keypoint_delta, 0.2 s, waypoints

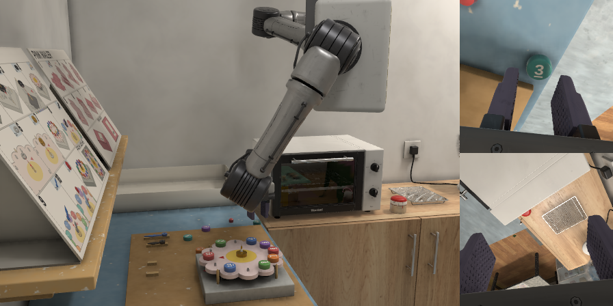R 451 54 1896, 0 100 0, 27 0 96, 94. L 84 501 1388, 0 100 0, 94 0 35, 36. Base. Camera 542, 0 21 98, 100 1 0

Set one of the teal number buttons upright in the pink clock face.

R500500500 L499515505500501499500501499
